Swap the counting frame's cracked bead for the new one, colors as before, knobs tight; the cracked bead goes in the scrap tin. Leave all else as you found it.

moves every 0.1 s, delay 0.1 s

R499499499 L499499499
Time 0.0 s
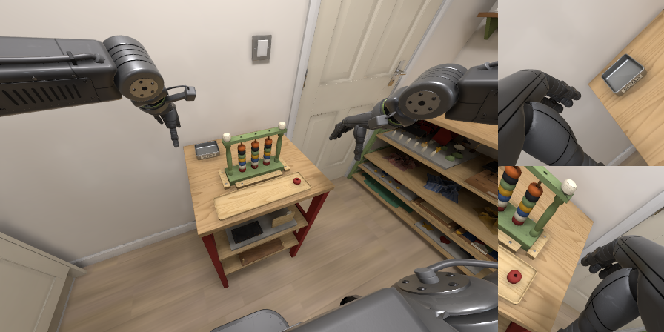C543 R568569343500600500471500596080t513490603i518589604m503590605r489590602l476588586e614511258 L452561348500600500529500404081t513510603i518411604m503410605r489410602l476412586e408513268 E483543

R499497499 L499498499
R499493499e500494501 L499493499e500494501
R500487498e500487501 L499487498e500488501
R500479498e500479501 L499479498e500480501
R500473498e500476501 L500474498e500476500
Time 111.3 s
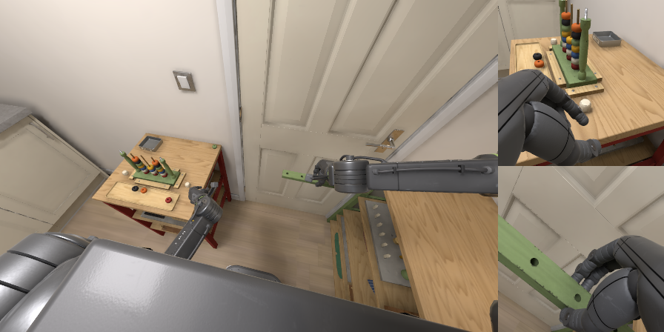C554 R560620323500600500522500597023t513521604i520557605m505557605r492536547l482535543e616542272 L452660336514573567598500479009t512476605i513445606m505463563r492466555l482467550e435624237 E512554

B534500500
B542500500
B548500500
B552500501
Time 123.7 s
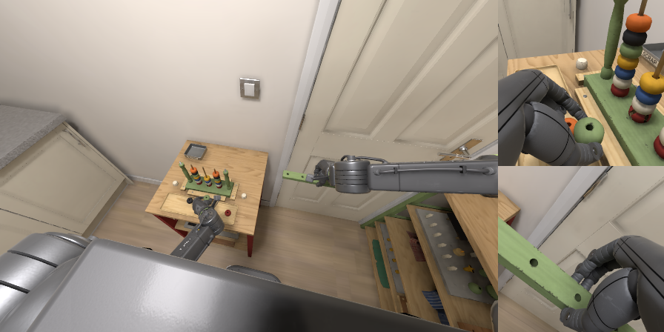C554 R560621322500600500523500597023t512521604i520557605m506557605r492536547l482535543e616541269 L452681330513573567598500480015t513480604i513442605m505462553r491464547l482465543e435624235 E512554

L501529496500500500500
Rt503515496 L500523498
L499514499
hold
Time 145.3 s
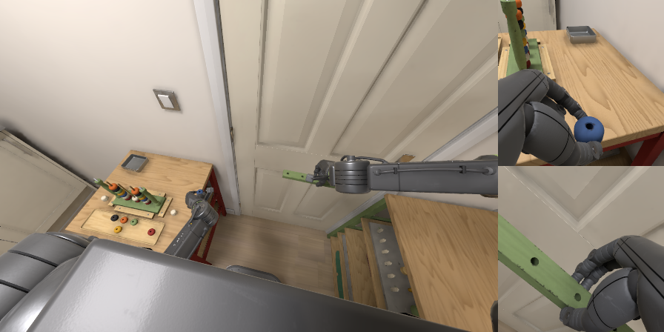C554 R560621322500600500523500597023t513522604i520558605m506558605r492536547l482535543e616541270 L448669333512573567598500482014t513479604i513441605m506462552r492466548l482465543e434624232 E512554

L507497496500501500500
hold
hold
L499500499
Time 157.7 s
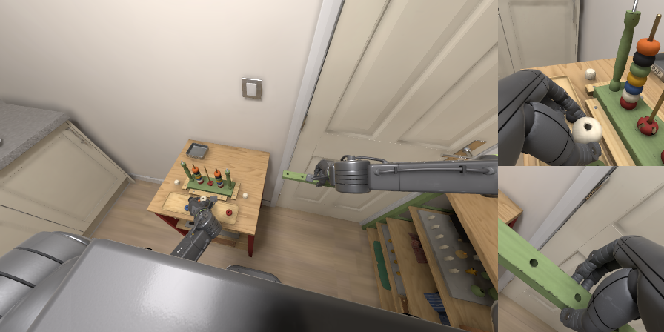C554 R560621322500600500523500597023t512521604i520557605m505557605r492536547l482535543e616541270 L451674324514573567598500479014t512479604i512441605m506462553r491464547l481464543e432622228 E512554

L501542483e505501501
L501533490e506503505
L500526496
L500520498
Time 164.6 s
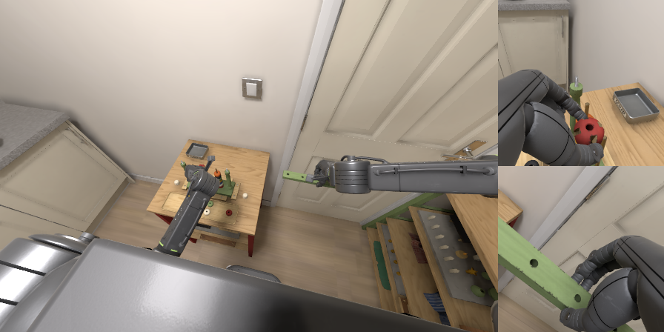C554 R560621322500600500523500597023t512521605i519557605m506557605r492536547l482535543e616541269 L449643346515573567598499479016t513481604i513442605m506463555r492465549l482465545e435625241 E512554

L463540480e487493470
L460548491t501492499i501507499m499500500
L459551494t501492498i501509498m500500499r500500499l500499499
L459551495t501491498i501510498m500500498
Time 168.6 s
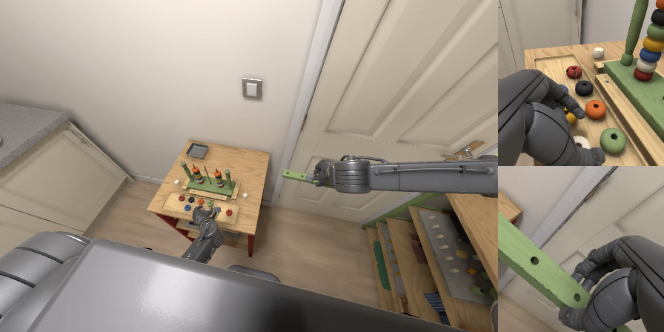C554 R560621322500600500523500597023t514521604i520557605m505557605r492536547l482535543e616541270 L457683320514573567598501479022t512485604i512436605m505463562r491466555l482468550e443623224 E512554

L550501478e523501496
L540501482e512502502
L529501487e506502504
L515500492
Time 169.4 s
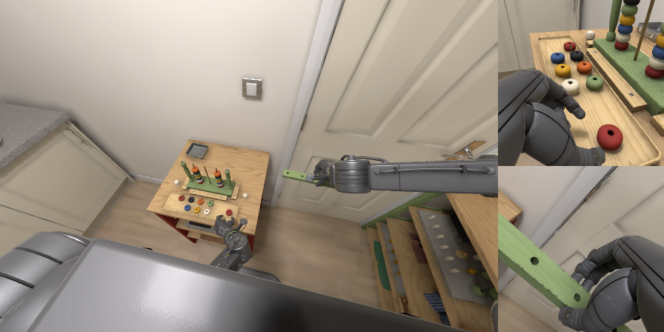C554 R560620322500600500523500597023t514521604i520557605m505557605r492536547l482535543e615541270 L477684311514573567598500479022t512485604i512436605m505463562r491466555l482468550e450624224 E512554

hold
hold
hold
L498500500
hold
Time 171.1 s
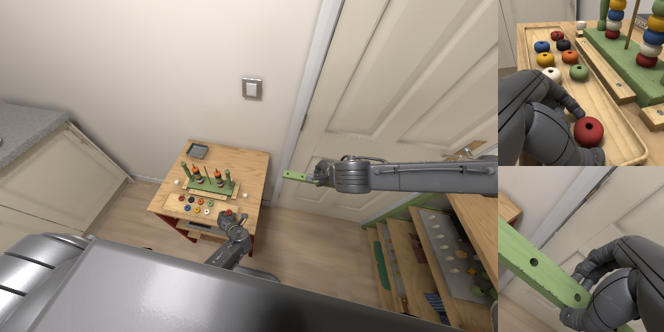C554 R560621322500600500523500597023t513521604i520557605m505557605r492536547l482535543e616541269 L478691319514573567598500479022t512485604i512436605m505463562r491466555l482468550e452626233 E512554

hold
Lt500495500i500506500
hold
Li500506500
Lt500496500i500505500
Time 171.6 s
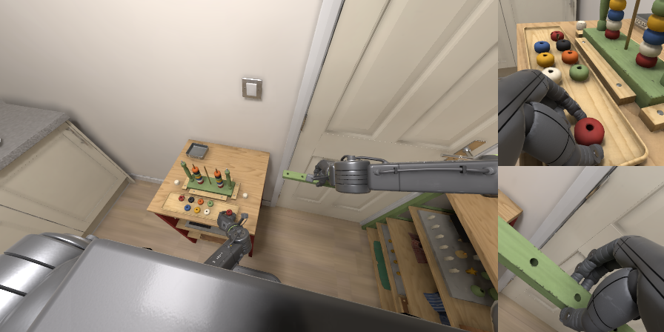C554 R560621322500600500523500597023t513521604i520557605m505557605r492536547l482535543e615541269 L478691319514573567598500479016t512481604i512441606m505463562r491466555l482468550e452626233 E512554

Lt501498500i501504499
Lt501493499i502508498m500500498r500500499l501499499
L499493499t501492498i502509497m500500497r500500498l501500498
L499482500t500490498i501509498l501500498
L495469503m500500497r500500498l501500498
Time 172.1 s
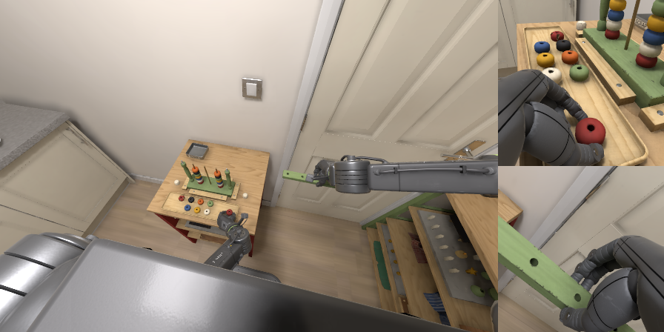C554 R560621322500600500523500597023t513521604i520557605m505557605r492536547l482535543e615541269 L478689319514573567598500479015t513481604i513443605m505463560r491466554l482467548e452626232 E512554

L488459509i500509498r500500498l501500498
L478454516t501489498i501511498m500500497r500500498
L470454522t501488497i501512497r500500498l500500498e480499502
L466455527i502512497m500500497r500500498l500500498e478500508
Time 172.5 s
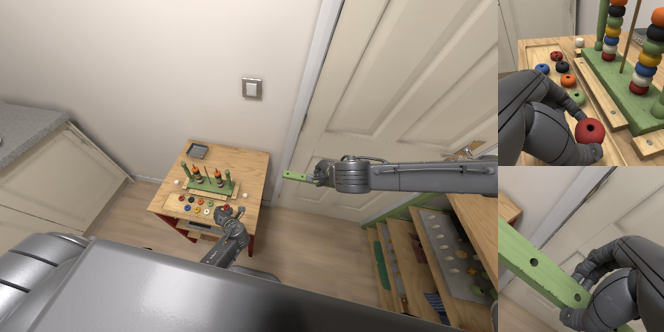C554 R560621322500600500523500597023t513521604i520557605m505557605r492536547l482535543e615541270 L473675323515573566598499479015t512480605i512443605m505463557r492466552l483467546e447625229 E512554

L464456529t502487497r500500498e478501512
L464456529m500500498r500500498l500499498e480501514
L464456528e480500516
L466457529501500501500e483500521
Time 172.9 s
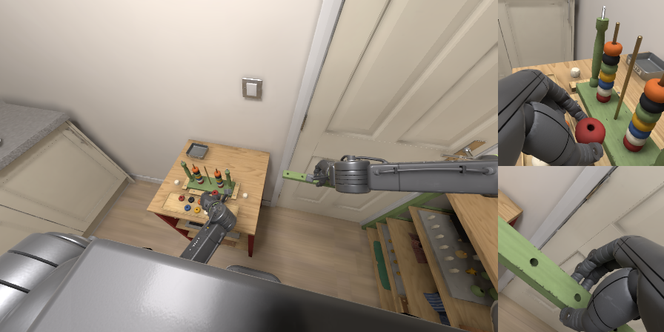C554 R560621322500600500523500597023t513521604i520557605m505557605r492536547l482535543e616541269 L461660333515573566598499479014t513480604i513443605m505463554r492466549l482467544e439625234 E512554

L470458532t501488497m500499499r500499498l500499499e486501527
L479463532e493502531
L489471531e499502532
L497481524
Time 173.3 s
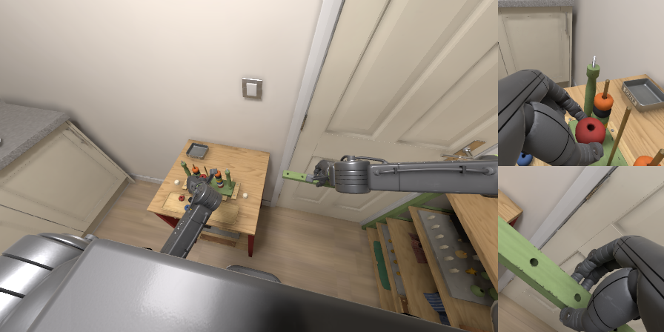C554 R560621322500600500523500597023t513521604i520557605m505557605r492536547l482535543e616541269 L451646344514573567598500479015t513480604i513443605m505462553r492465547l482466543e436625244 E512554

L500490513
hold
hold
hold
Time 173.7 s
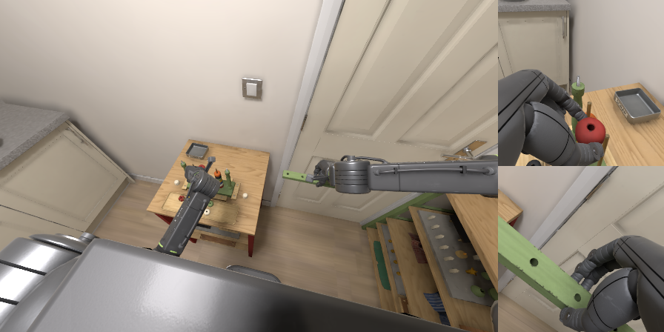C554 R560621322500600500523500597023t513521604i520557605m505557605r492536547l482535543e616541269 L451642349514573567598500479015t513480604i513443605m505462553r492465547l482466543e437626247 E512554

hold
hold
hold
L500500499
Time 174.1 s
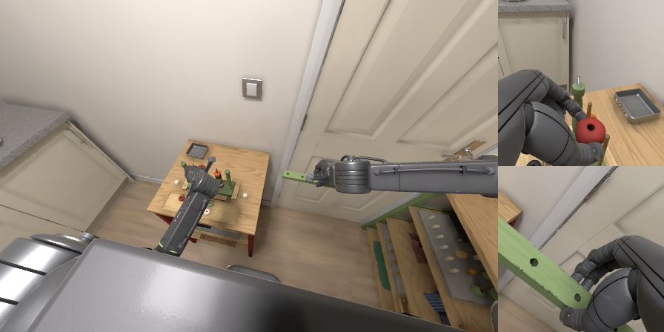C554 R560621322500600500523500597023t513521604i520557605m505557605r492536547l482535543e616541269 L451642349514573567598500479015t513480604i513443605m505462553r492465547l482466543e437626247 E512554

hold
hold
L500500505
L501500510
L502499515
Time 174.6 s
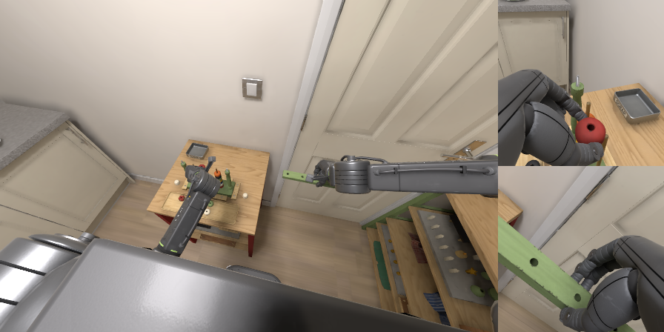C554 R560621322500600500523500597023t513521604i520557605m505557605r492536547l482535543e616541269 L451642351514573567598500479015t513480604i513443605m505462553r492465547l482466543e437626249 E512554

L502500515
L501502510
L500505504
L499508500
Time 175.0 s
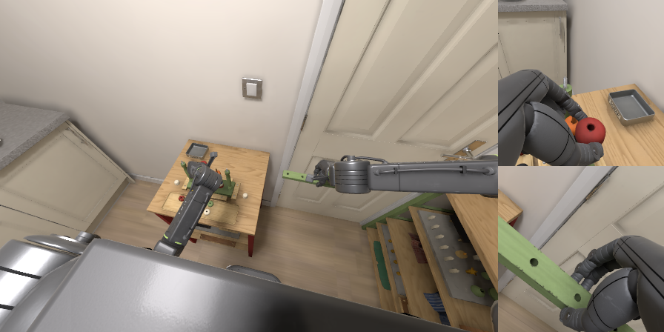C554 R560621322500600500523500597023t513521604i520557605m505557605r492536547l482535543e616541269 L452643355514573567598500479015t513480604i513443605m505462553r492465547l482466543e439626252 E512554

L499509498
L499511498
L500514499
L500525499e499500500
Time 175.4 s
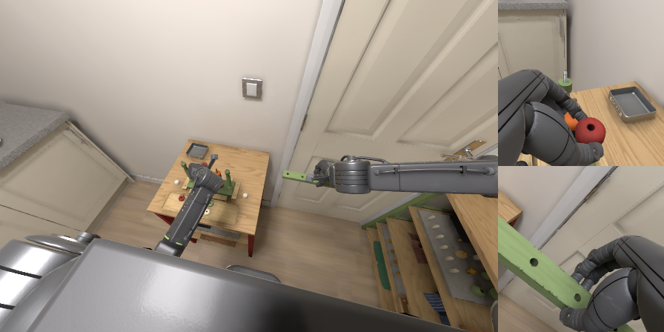C554 R560621322500600500523500597023t513521604i520557605m505557605r492536547l482535543e616541269 L452647355514573567598500479015t513480604i513443605m505462553r492465547l482466543e439626251 E512554

L500536499
L499545499
L500549499e498499505
L500551499e494498510
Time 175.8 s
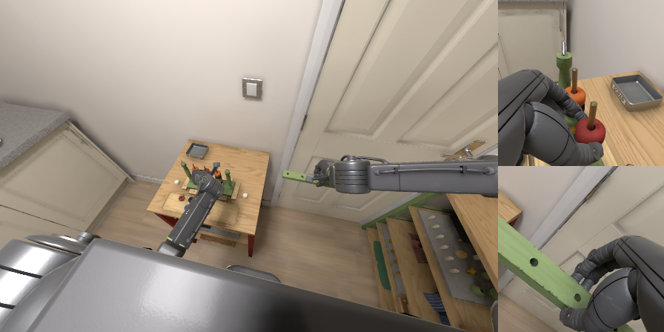C554 R560621322500600500523500597023t513521604i520557605m505557605r492536547l482535543e616541269 L452662355514573567598500479015t513480604i513443605m505462553r492465547l482466543e439626251 E512554

L499551499e497498512
L499547498e504500511
L500540498e507500510
L500529498
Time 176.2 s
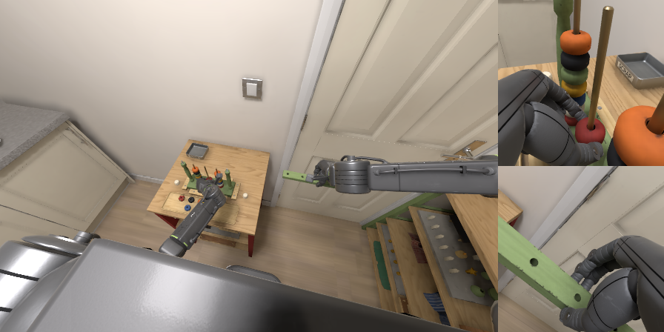C554 R560621322500600500523500597023t513521604i520557605m505557605r492536547l482535543e616541269 L452679355514573567598500479015t513480604i513443605m505462553r492465547l482466543e440626255 E512554

L500519499
L500510499
hold
hold
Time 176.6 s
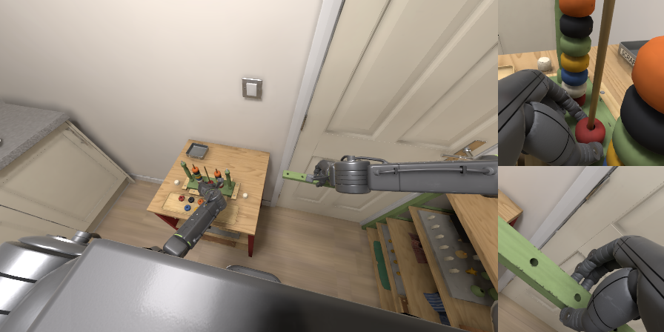C554 R560621322500600500523500597023t513521604i520557605m505557605r492536547l482535543e616541269 L452685355514573567598500479015t513480604i513443605m505462553r492465547l482466543e441626257 E512554

hold
Lt500491498i501509498r500499500
Lt500497499i500503499
Ri498492498 Lt500501500i500499500r500501500
Lt500501500i500499500r500501500
Lt500502500i500499500
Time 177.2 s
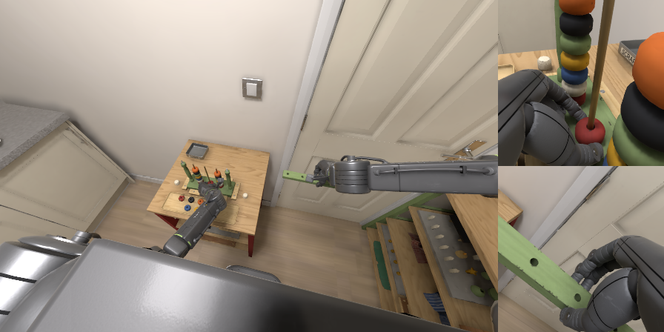C554 R560621322500600500523500597023t513521604i520557605m505557605r492536547l482535543e616541269 L452685355514573567598500479017t513481604i513441606m505462553r492465547l482466543e441626257 E512554

Lt500502500i500498500
Lt500504500i500496500
Lt500503500
Lm500501504r500501503l500500502
Lm500501506l500501502
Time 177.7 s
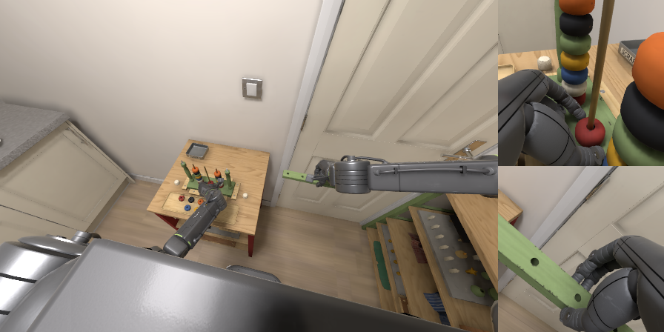C554 R560621322500600500523500597023t513521604i519557605m505557605r492536547l482535543e616541269 L452685355514573567598500479022t513484604i512437606m505462553r492465547l482466543e441626257 E512554

L499499497m500501506r500501506l500501505
L497496488m500500505l500500503
L494492476m500500504l500500502
L493489461r500500502l501501503
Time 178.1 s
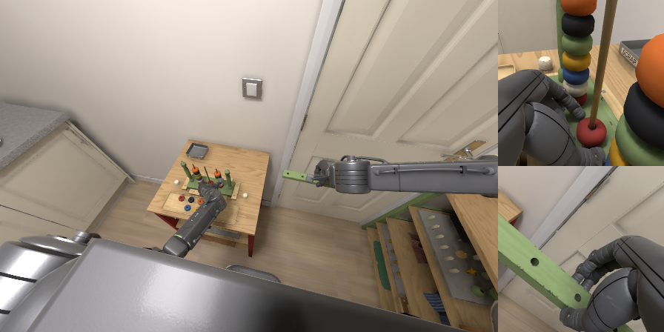C554 R560621322500600500523500597023t513521604i519557605m505557605r492536547l482535543e616541269 L451684352514573567598500479022t513485604i512436606m505464560r492467553l482466547e439626253 E512554

L493490450
L496495442e483495452
L499502438l500500501e486492452
Rt500515496 L501506437e489490453
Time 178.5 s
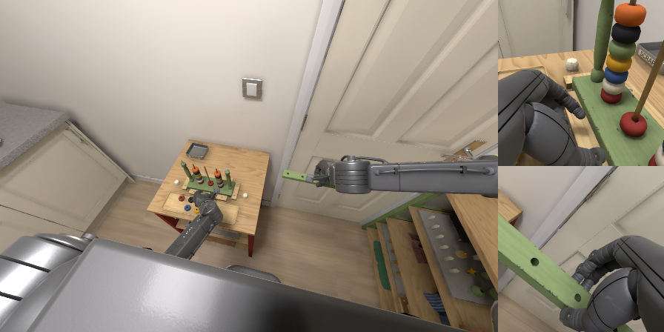C554 R560621322500600500523500597023t513521604i519557605m505557605r492536547l482535543e616541269 L450681335514573567598500479022t513485604i512436606m505464562r492467555l483468550e434624236 E512554

L502507439r500500501e492488456
L502506449
L501504462
L500503479
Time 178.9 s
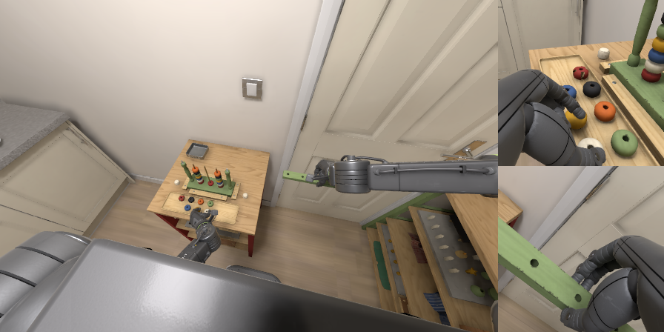C554 R560621322500600500523500597023t512522604i519557605m505558605r492536547l482535543e616541270 L450683316514573567598500479022t513485604i512436606m505464562r492467556l482467550e431621223 E512554

L500501491
hold
hold
hold
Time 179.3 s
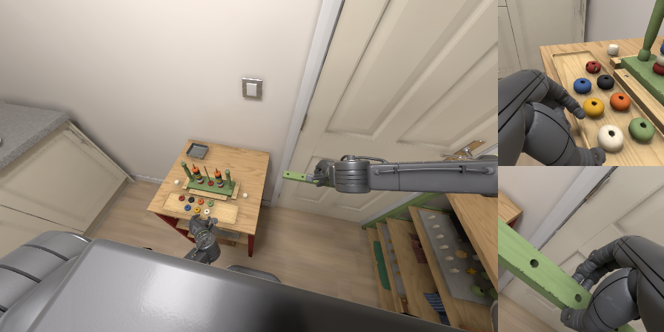C554 R560621322500600500523500597023t512522604i519557605m505558605r492536547l482535543e616541270 L450684312514573567598500479022t513485604i512436606m505464562r492467556l482467550e431620221 E512554

L500504504
L501509510
L502513514
L503514515
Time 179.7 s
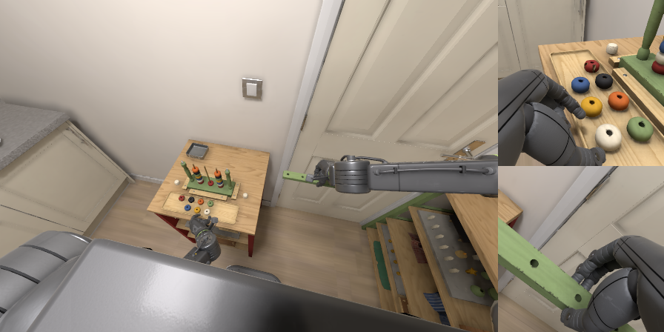C554 R560621322500600500523500597023t512522604i519557605m505558605r492536547l482535543e616541270 L451686314514573567598500479022t513485604i512436606m505464562r492467556l482467550e433621225 E512554

L502512513
L502509511
L501505506
hold
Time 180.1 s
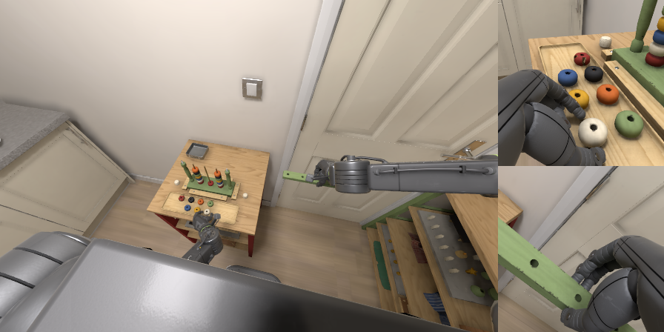C554 R560621322500600500523500597023t512522604i519557605m505558605r492536547l482535543e616541269 L452690319514573567598500479022t513485604i512436606m505464562r492467556l482467550e435623229 E512554

hold
hold
Lt500495500i500506500
hold
Li500506500
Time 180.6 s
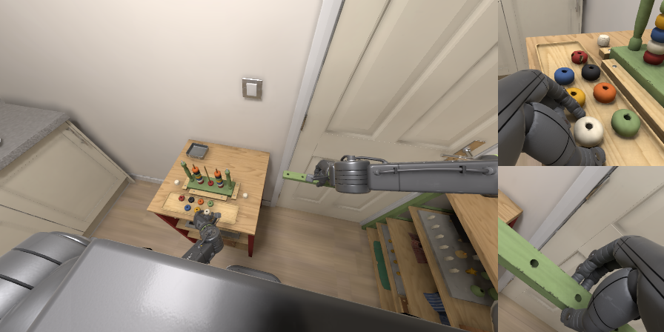C554 R560621322500600500523500597023t512522604i519557605m505558605r492536547l482535543e616541270 L452690319514573567598500479019t513483604i512439606m505464562r492467556l482467550e435623229 E512554

Lt500496500i500505499
Lt500498500
Lt500493499i501508498m500500498r500499498l500500499
Lt501489497i502512497m500500497r500500497l500500498
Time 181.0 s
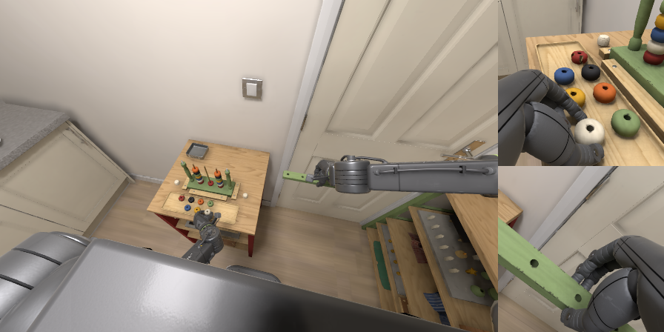C554 R560621322500600500523500597023t512522604i519557605m505558605r492536547l482535543e616541270 L452690319514573567598500479016t513481605i512442605m505464562r492467556l482467550e435623229 E512554

Lt501488497l501500498
L500493499t501487497i502512497m500500497r500500498l501500498
L500481499m500500497r500500498l501500498
L499467504r500500498l500500498e490496494
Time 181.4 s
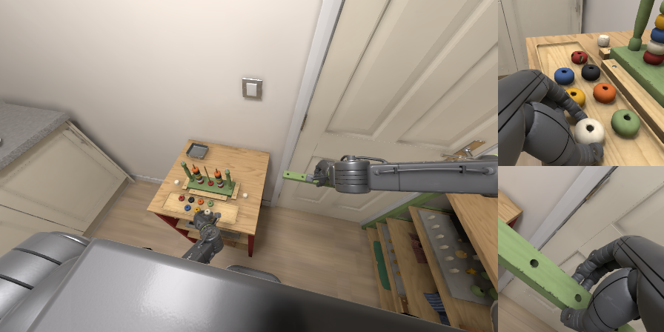C554 R560621322500600500523500597023t512522604i519557605m505558605r492536547l482535543e616541269 L452689319514573567598500479014t513480604i513443605m506463558r492466553l483467548e435623228 E512554

L498454512500500499500m500500497r500500498l500500498e489497498
L497447521e490499505
Rt502515496i500492498 L496445529m500500498r500500498l500500498e493501512
L496445533m500500498r500500498e501504517
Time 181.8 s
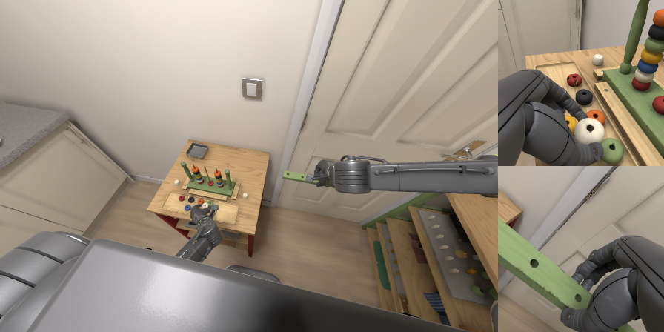C554 R560621322500600500523500597023t512522604i519557605m505558605r492536547l482535543e616541270 L451673324515573566598499479014t513480604i513443605m506463555r492467550l483467546e431622229 E512554

L496445536e510507519
L497446536e513508524
L498448537t501488497m500499499r499499499l500499499e512507532
L500455536e509506537
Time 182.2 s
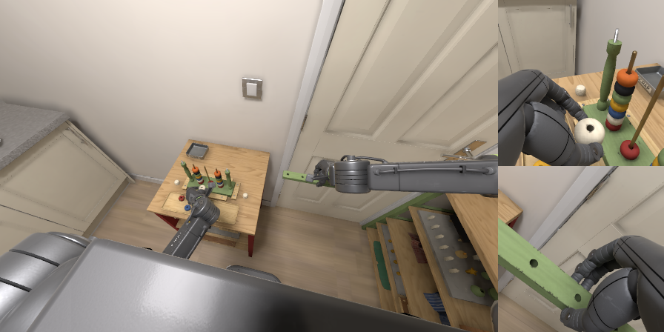C554 R560621322500600500523500597023t512521604i520557605m505558605r492536547l482535543e616541269 L450654337515573566598499479014t513480604i513443605m506463554r492467549l482467544e434624237 E512554

L502466534e509504537
L503479526e508503530
L502489514
Lr500499499l500499499
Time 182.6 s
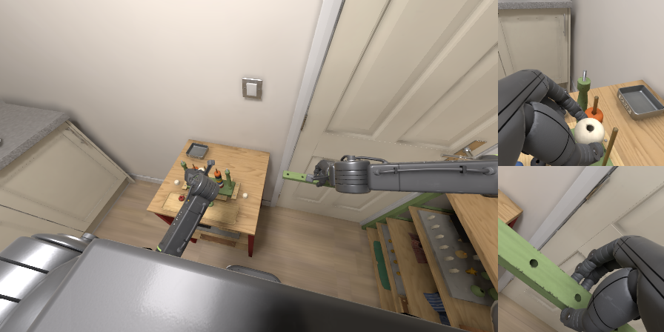C554 R560621322500600500523500597023t512521604i520557605m505558605r492536547l482535543e616541269 L451643348515573566598499479015t513480604i513443605m506462553r491466548l482466544e437626247 E512554

hold
hold
L499500499
L499500503
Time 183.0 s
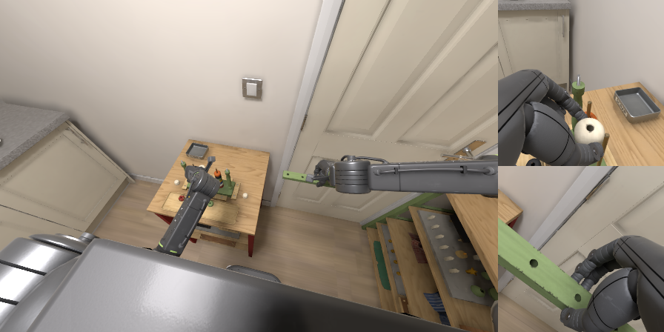C554 R560620322500600500523500597023t512521604i520557605m505558605r492536547l482535543e616541269 L451642349515573567598499479015t513480604i513443605m506462553r492465547l482465543e437626247 E512554

L500500509
L500500513
Rt503515496 L501500515
L501501513
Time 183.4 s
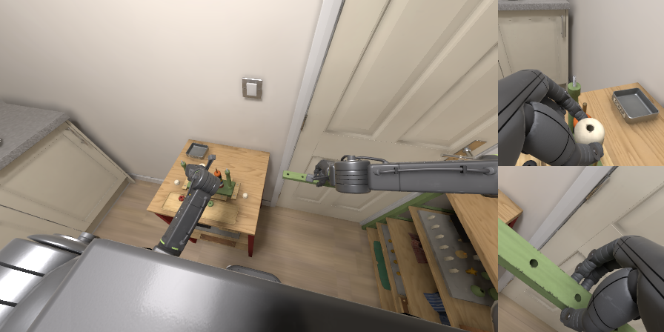C554 R560621322500600500523500597023t512521604i520557605m505558605r492536547l482535543e616541269 L451642352515573567598499479015t513480604i513443605m506462553r492465547l482465543e438626251 E512554

L500504507
L500506502500500500500
L500508499
L500508499
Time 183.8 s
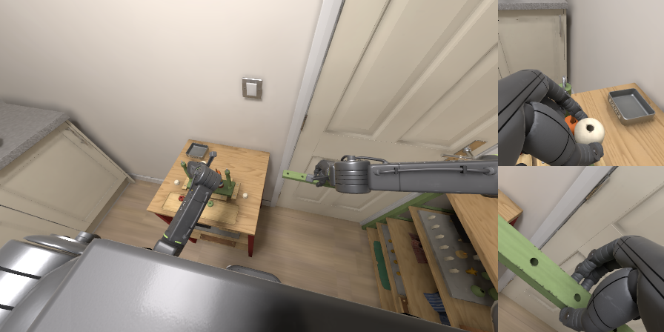C554 R560621322500600500523500597023t513521604i520557605m505557605r492536547l482535543e616541269 L452644355515573567598499479015t513480604i513443605m506462553r492465547l482465543e439626252 E512554

L499509499
L499515499
L499525499e499499499
L499535499e499499499
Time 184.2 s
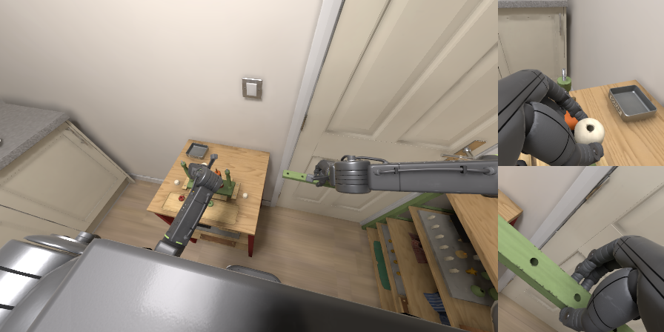C554 R560621322500600500523500597023t513521604i520557605m505557605r492536547l482535543e616541269 L452649355515573567598499479015t513480604i513443605m506462553r492465547l482465543e439626252 E512554

L499542499e501500500
L500547499e499500504
L500549499e495499509
L499546499e496498511
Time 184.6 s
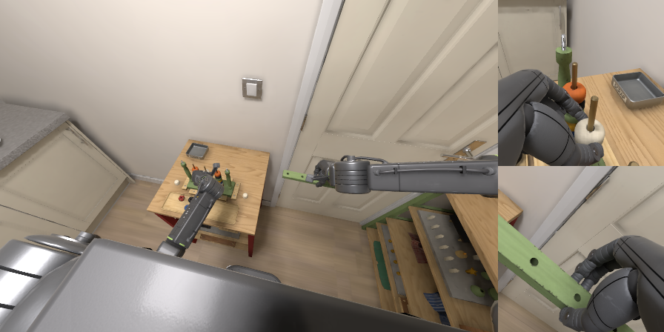C554 R560621322500600500523500597023t513521604i520557605m505557605r492536547l482535543e616541269 L452664356514573567598500479015t513480604i513443605m506462553r492465547l482465543e438626253 E512554

L499540498
L499530499
L499522499
L500513499
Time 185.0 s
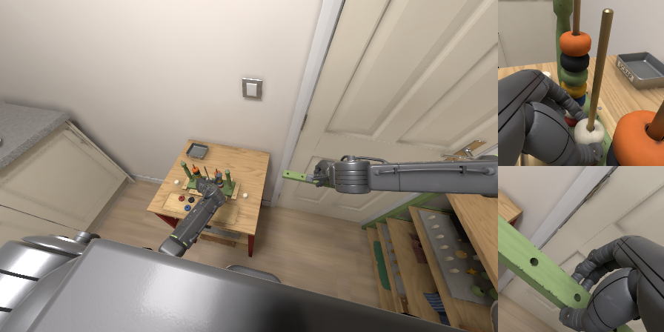C554 R560621322500600500523500597023t513521604i520557605m505557605r492536547l482535543e616541269 L452678355514573567598500479015t513480604i513443605m506462553r492465547l482465543e439626255 E512554

L500506499
Rt501515496
hold
hold
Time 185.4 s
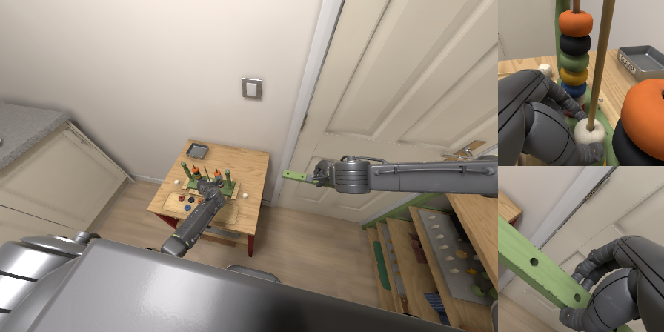C554 R560621322500600500523500597023t513521604i520557605m505557605r492536547l482535543e616541269 L452680355514573567598500479015t513480604i513443605m506462553r492465547l482465543e440626255 E512554

Lt501494499i500506499r500499500
Lt499500500i500501500r500500499
Lt500501500i500499500r500501500
Lt500502500i501499500r500501500
